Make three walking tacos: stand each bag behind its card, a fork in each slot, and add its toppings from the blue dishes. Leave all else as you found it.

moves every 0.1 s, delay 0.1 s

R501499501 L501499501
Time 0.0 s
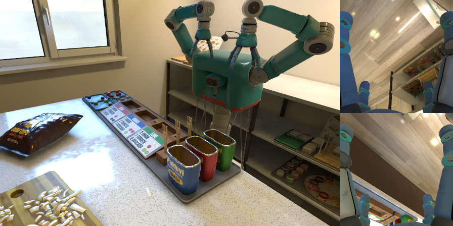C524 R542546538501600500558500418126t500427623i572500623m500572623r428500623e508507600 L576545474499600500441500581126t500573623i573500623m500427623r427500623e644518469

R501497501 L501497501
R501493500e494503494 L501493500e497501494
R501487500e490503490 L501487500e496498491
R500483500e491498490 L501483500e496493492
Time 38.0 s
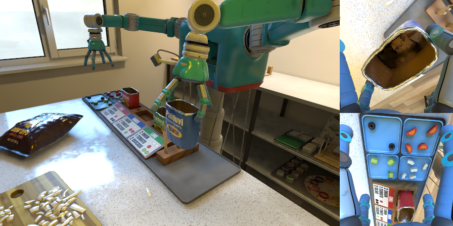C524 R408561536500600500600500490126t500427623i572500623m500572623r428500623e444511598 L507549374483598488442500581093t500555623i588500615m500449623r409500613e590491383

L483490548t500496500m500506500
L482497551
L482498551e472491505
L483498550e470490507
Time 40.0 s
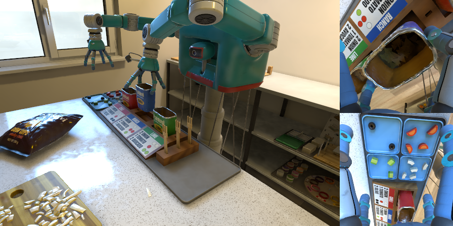C524 R408561536500600500600500490126t500427623i572500623m500572623r428500623e444511598 L476571464484598488442501581088t500552623i588500615m500451623r409500613e525491415

Le498503501
hold
hold
hold
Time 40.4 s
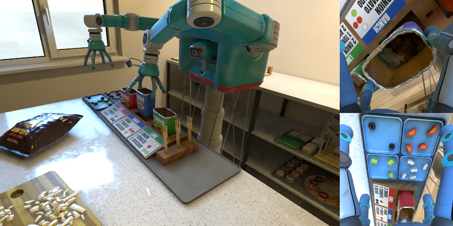C524 R408561536500600500600500490126t500427623i572500623m500572623r428500623e444511598 L476574464484598488442501581087t500552623i588500615m500451623r409500613e524493416

L501499500
L501501499
L502506497
L501512496
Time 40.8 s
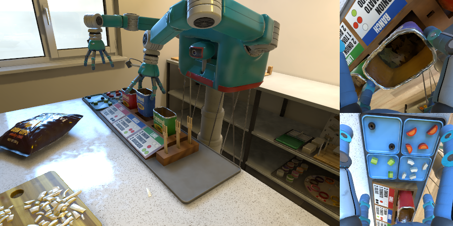C524 R408561536500600500600500490126t500427623i572500623m500572623r428500623e444511598 L476575463484598488442501581087t500552623i588500615m500452623r409500613e524493416

L501517498
L501517500
L501513501
L501508501
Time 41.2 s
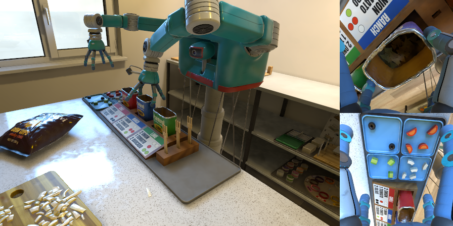C524 R408562536500600500600500490126t500427623i572500623m500572623r428500623e444511598 L476582462484598488442501581086t500552623i588500615m500452623r409500613e523497415

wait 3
Lt500498500m500503500
Lt500501500m500499500
Lt500502500m500498500
Lt500503500m500497500
Lt500504500m500496500
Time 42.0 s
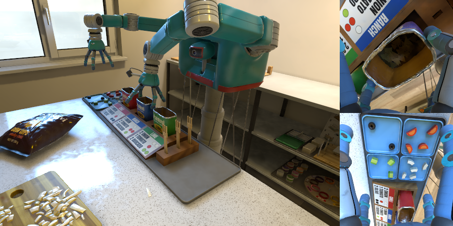C524 R408561536500600500600500490126t500427623i572500623m500572623r428500623e444511598 L476584462484598488442501581088t500553623i588500615m500451623r409500613e522499415

Lt500508500i502500498m500491500r499500499
Lt500510500i505500496m500487500r497500497
Lt500507500i507500495r496500497
Li507500495r497500497
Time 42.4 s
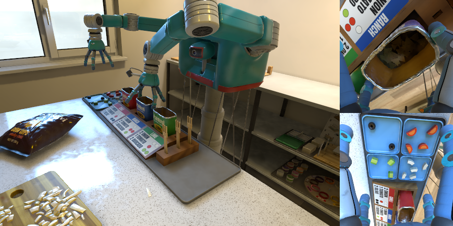C524 R408561536500600500600500490126t500427623i572500623m500572623r428500623e444511598 L476584462484598488442501581104t500560623i589500614m500443624r409500613e522499415

hold
Li502500498r497500497
Lr498500498
L501492500i501500499
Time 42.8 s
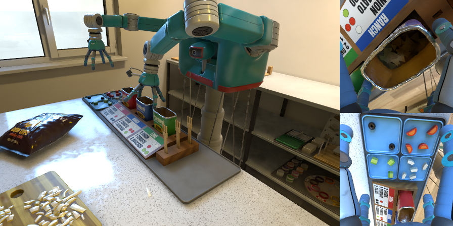C524 R408561536500600500600500490126t500427623i572500623m500572623r428500623e444511598 L476583462484598488442501581113t500564623i595500609m500437624r409500613e522499415

L501479500499501500500i503500498
L501471501500503500500t500498500i502500498m500501500r494500495
L501472501500506501500t500493501i501500499m500508501r494500495
L502474498500507501500t500495500i501500499m500504500r494500495
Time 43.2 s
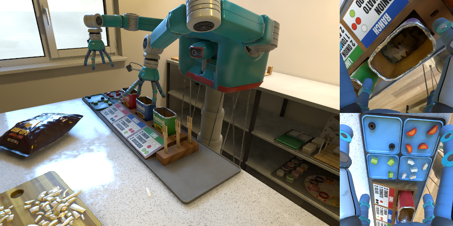C524 R408561536500600500600500490126t500427623i572500623m500572623r428500623e444511598 L476576462484598488444501583113t500564623i595500609m500437624r410500614e524495415

L504476496500508500500
L506477493500509500500t500499499m500502499
L509480489500510500500t500499500m500503499
L512485485500512500500t500498500
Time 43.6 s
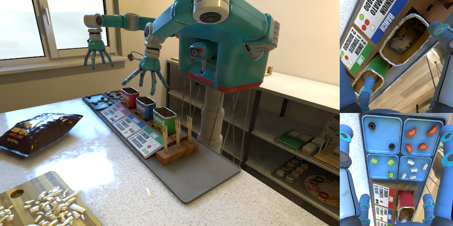C524 R408562536500600500600500490126t500427623i572500623m500572623r428500623e444511598 L477566461481598490454500589103t500558623i596500608m500441624r404500609e528489411

L514490483500513501500t500496500m500504500
L514495482500514501500m500505500e522497481
L515498481500514500500t500497500m500505500e523499481
L515498481500514500500t500497500m500505500e524501480
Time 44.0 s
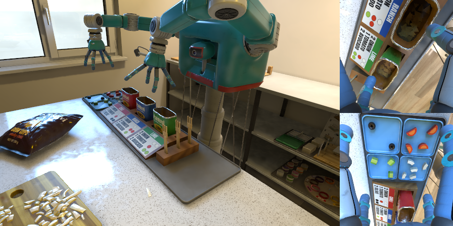C524 R408562536500600500600500490126t500427623i572500623m500572623r428500623e444511598 L482562453479598494472500596095t500555623i596500608m500446623r404500609e537487403

L515499481500514500500m500505500e524502481
L515499481501514501500t500491500m500505500
L515499481501514501500t500497500m500505500
L515499481500514500500t500491500m500505500
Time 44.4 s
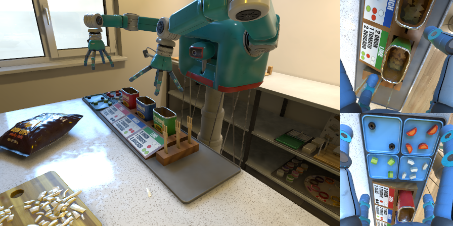C524 R408561536500600500600500490126t500427623i572500623m500572623r428500623e444511598 L488562445477597499494499600086t500551623i596500608m500452623r404500609e548488395

L515499481500514500500t500498500m500501500
L515499481500514500500t500499500i499500501m500506500
L515498481500514501500t500498500i499500500m500503500
L515498481500514501500t500495500i499500500m500505500
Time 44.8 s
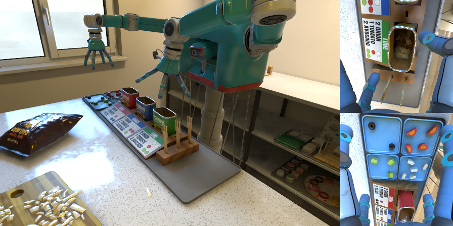C524 R408561536500600500600500490126t500427623i572500623m500572623r428500623e444511598 L494562436477597504515499599076t500545623i596500608m500455623r404500609e560490388

L515499481500513500500i501500500m500505500
L514499481500514500500t500495500m500505500
L514499481500514500500t500495500m500505500
L515499480500514501500t500495500m500505500
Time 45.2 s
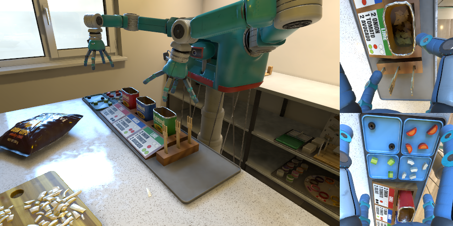C524 R408561536500600500600500490126t500427623i572500623m500572623r428500623e444511598 L500562427478597509535499594066t500540623i596500608m500461623r404500609e572492384

L515499480500514501500t500495500m500505500e525501497
L515498481500514500500t500495500m500505500
L514498481500514500500t500495500m500505500
L514499481500514500500t500495500m500505500
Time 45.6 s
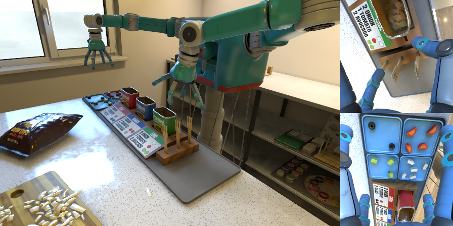C524 R408561536500600500600500490126t500427623i572500623m500572623r428500623e444511598 L506562419479597514554500584054t500534623i596500608m500466623r404500609e583493383

L515500481500514501500t500495500m500505500
L515502481500514501500t500495500m500505500
L514505482500514500500t500495500m500505500
L512509484500513500500t500495500m500505500
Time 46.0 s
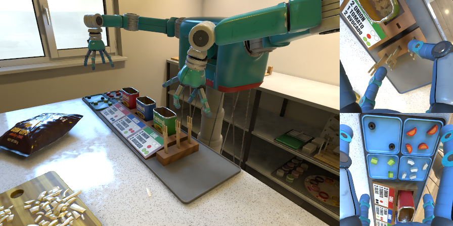C524 R408561536500600500600500490126t500427623i572500623m500572623r428500623e444511598 L512562410481597518570500571043t500528623i596500608m500472623r404500609e591494382

L510513486500511500500t500495500m500505500
L507511491500508500500t500499499m500502499
Lt500495498i498500502m500508497r501500501
L501500500t500498500i500500501m500502500r500500499
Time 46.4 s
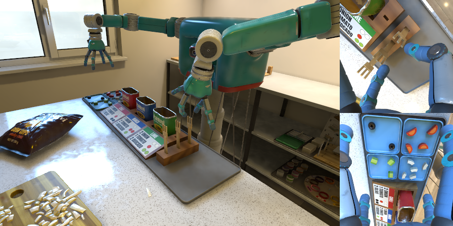C524 R408561536500600500600500490126t500427623i572500623m500572623r428500623e444511598 L517568404485597521581500558032t500523623i596500608m500477623r404500609e595497382

Lt500496499i499500501m500505499r501500500
Lt500494498i497500503m500509497r502500502
L501502506t500501501i500500499m500499501r498500498
L500507515500499500500t500499500i501500499m500502499r497500498
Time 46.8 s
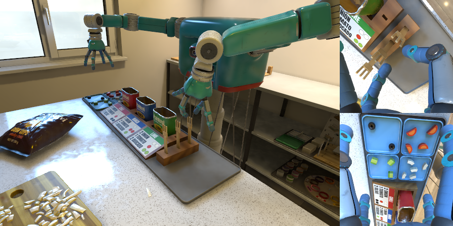C524 R408561536500600500600500490126t500427623i572500623m500572623r428500623e444511598 L517568404485597521581500558023t500519622i594500610m500483621r407500612e595497382

L500513516t500501502i503500497m500498503r496500497
L501519510500499500500t500497501m500501502
L501522504t500500501i501500499m500498501e493505498
L501522501t500495498i499500501m500506497r500500499
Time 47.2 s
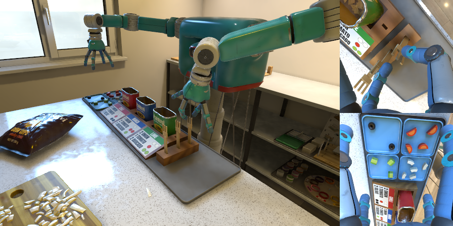C524 R408561536500600500600500490126t500427623i572500623m500572623r428500623e444511598 L517574409485597521581500559022t500518623i596500609m500483623r405500609e592499381

L500516501t500499500i501500500m500501500r499500499
L501507501t500495499i499500501m500507498r499500499
Lt500493497i495500504m500511495r501500501
Lt500490495i493500506m500515492r504500503
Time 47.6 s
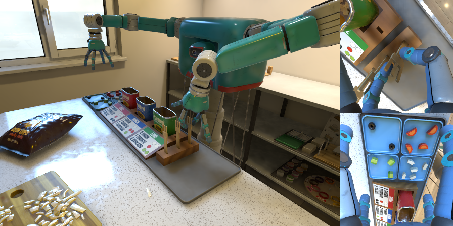C524 R408561536500600500600500490126t500427623i572500623m500572623r428500623e444511598 L516581409485597521581500559016t500515622i596500608m500486622r406500611e590501380

Lt500498501i503500498m500500502r497500497
Lt500505503m500492505
Lt500502501i505500495m500497502r496500497
Lt500494497i501500499m500509496r503500503
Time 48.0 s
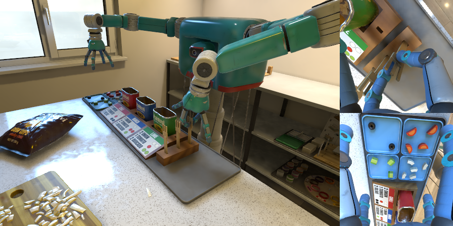C524 R408561536500600500600500490126t500427623i572500623m500572623r428500623e444511598 L517581409485597521581500559006t500511622i592500612m500491621r406500611e590500380

Lt500489495i497500503m500515492r505500504
Lt500498502i504500497m500501502r499500499
Lt500503502m500497502
Lt500499499i503500497m500503498r499500499
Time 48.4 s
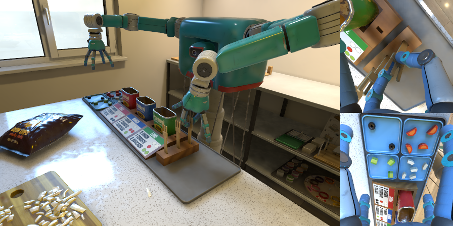C524 R408561536500600500600500490126t500427623i572500623m500572623r428500623e444511598 L517581409485597521581500559001t500508621i591500613m500494620r408500612e590500380

Lt500492495i497500502m500513492r505500504
Lt500490495i495500504m500514492r505500504
Li495500504m500512494r505500504
Li495500504r505500504
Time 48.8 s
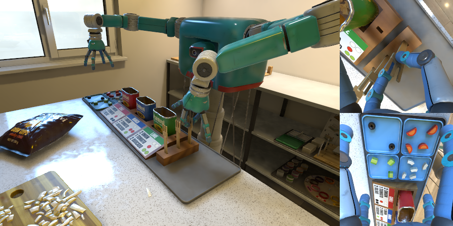C524 R408561536500600500600500490126t500427623i572500623m500572623r428500623e444511598 L517581409484597521581500559000t500508621i592500612m500495620r409500613e590500380

Li494500504r506500504
Li494500504r506500504
Lt500491495i494500504m500512492
Lt500495498i499500501m500506497r499500500
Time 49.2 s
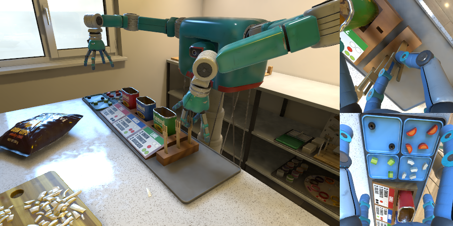C524 R408561536500600500600500490126t500427623i572500623m500572623r428500623e444511598 L517581409485597521581500559000t500508622i586500616m500495621r415500617e590500380

Lt500501500i503500498m500501500r497500498
Lt500502500m500498500
Lt500503500m500497500
Lt500503500m500496500
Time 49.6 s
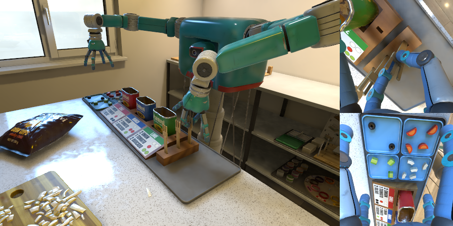C524 R408561536500600500600500490126t500427623i572500623m500572623r428500623e444511598 L517581409485597521581500559002t500510622i586500616m500494622r414500617e590500380

Lt500505500i503500498m500493500r497500498
Li506500496m500493501r494500495
Lt500504500i507500495m500493501r493500494
Lt500502501i506500495r494500495
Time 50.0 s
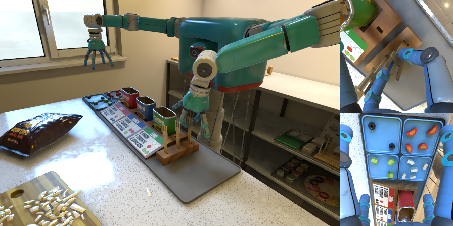C524 R408561536500600500600500490126t500427623i572500623m500572623r428500623e444511598 L517581409485597521581500559012t500514622i590500614m500488621r411500615e590500380

Lm500497501r495500496
Lt500501501i502500498
Li503500497
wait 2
L500487500i502500498
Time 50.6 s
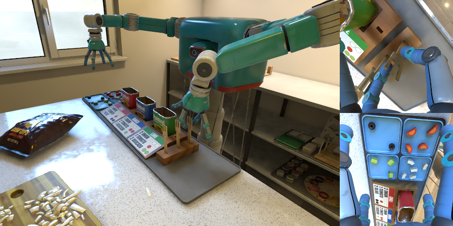C524 R408561536500600500600500490126t500427623i572500623m500572623r428500623e444511598 L517581409485597521581500559019t500516623i594500611m500484623r404500609e590500380

L500473500
L501463498
L501462496t500499500
L499480489i503500497m500501500
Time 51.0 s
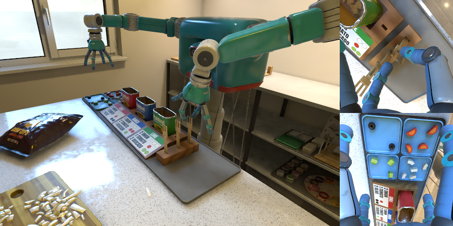C524 R408561536500600500600500490126t500427623i572500623m500572623r428500623e444511598 L516572409484597521581500559019t500517623i593500611m500484623r404500609e593497381

L498500485
L499505489
L500502496
hold
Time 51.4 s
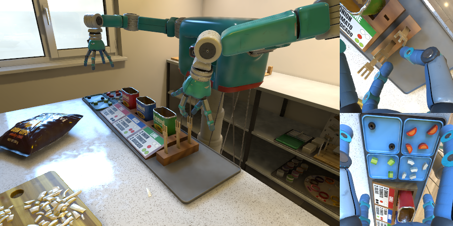C524 R408562536500600500600500490126t500427623i572500623m500572623r428500623e444511598 L516568404485597521581500559018t500516623i593500611m500484623r404500609e594497382

hold
L502506511
L504513520
L503518516e492502499
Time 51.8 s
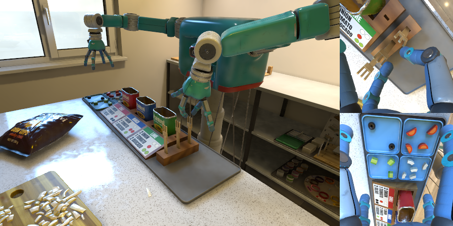C524 R408561536500600500600500490126t500427623i572500623m500572623r428500623e444511598 L516569405484597521581500559017t500516623i593500611m500485623r404500609e593497381

L502520506
L501520501
L501518500
L501510500
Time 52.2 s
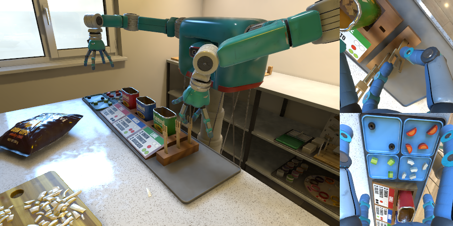C524 R408561536500600500600500490126t500427623i572500623m500572623r428500623e444511598 L517578409485597521581500559017t500516623i593500611m500485623r404500609e590499381

hold
hold
Lt500495500m500503500
Lm500504500
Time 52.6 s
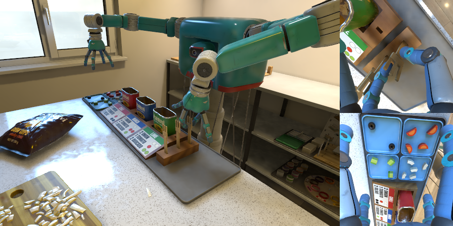C524 R408561536500600500600500490126t500427623i572500623m500572623r428500623e444511598 L517581409485597521581500559017t500515623i593500611m500485623r404500609e590500380

Lt500494500m500504500
Lt500494500m500505500
Lt500495500m500505500
Lt500494500m500505500
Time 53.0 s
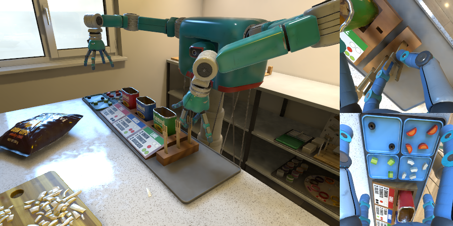C524 R408561536500600500600500490126t500427623i572500623m500572623r428500623e444511598 L517581409485597521581500559005t500508624i593500611m500489623r404500609e590500380

Lm500505500
Lt500498498m500503498
Lt500494496i502500498m500510494r502500502
Lt500490493i499500501m500515490r505500504
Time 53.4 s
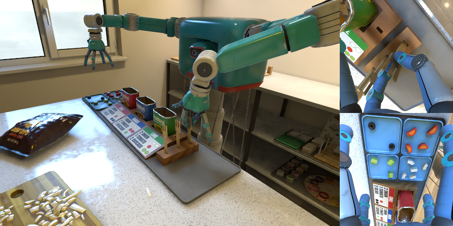C524 R408561536500600500600500490126t500427623i572500623m500572623r428500623e444511598 L517581409484597521581500559001t500506624i593500611m500491624r404500609e590500380

Lt500488493i496500503m500516490
Li495500504r505500504
Li495500504r505500504
Li495500503r505500504
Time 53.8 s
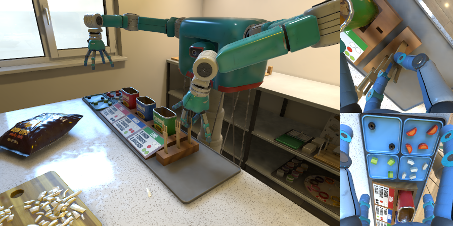C524 R408561536500600500600500490126t500427623i572500623m500572623r428500623e444511598 L517581409485597521581500559000t500505623i589500615m500492623r409500613e590500380

Li497500502r506500504
L500496501i498500501r506500504
L500483501i496500502
L501467500m500516490r505500503
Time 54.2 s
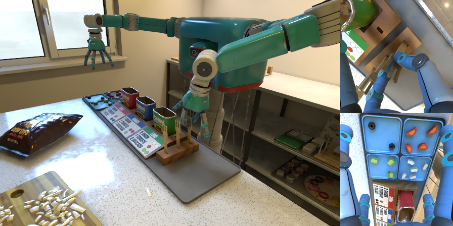C524 R408561536500600500600500490126t500427623i572500623m500572623r428500623e444511598 L517580409485597521581500559000t500505623i585500617m500492623r416500618e590500380

L501455500i496500503r503500502
L500449502i495500502
L495449508i497500502r501500501
L488455516i500500499
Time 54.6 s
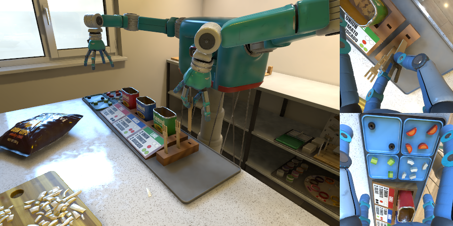C524 R408561536500600500600500490126t500427623i572500623m500572623r428500623e444511598 L516560410484596521581500559000t500505623i579500621m500492623r419500620e594495382

L479472528i499500500r499500499e471487503
L471488538499501500500i499500500r497500498
L467496542i497500501
L467498542
